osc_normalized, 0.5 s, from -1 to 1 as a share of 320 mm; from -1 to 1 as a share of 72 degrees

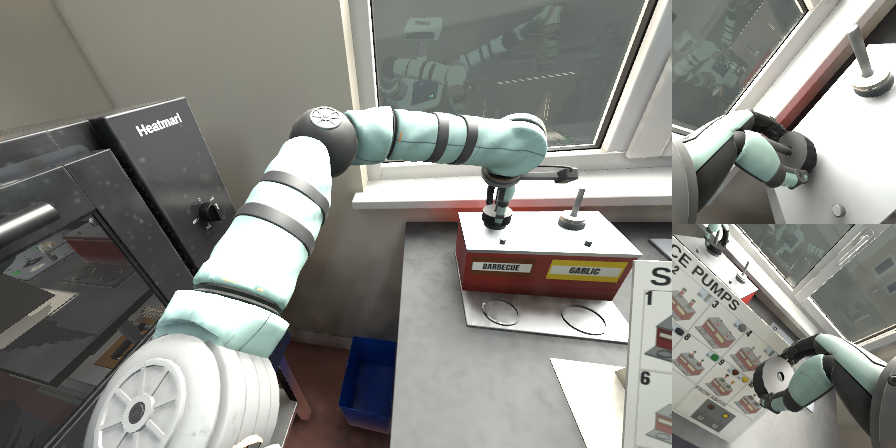R 632 -239 297, 0 1 -100, 83 56 0, 47, tips 12 9 104, 20 69 105, 6 69 105. L 676 284 163, 0 -1 -100, -83 -56 1, 46, tips 13 -9 105, 20 -69 106, 5 -67 106. Base. Head 54 26. Camera 159 75 497, 43 72 -54, 79 -59 -17

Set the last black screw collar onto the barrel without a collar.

[0.000, 0.001, 0.000, 0.000, 0.000, 0.000, 0.20, 0.000, 0.000, 0.000, 0.000, 0.000, 0.000, 0.000, 0.000, 0.000, 0.001, 0.000, -0.003, -0.002, 0.000, -0.811, 0.21, 0.000, 0.000, 0.000, 0.000, 0.000, 0.000, 0.000, 0.000, 0.000, 0.000, 0.000, 0.000, 0.000, 0.000]
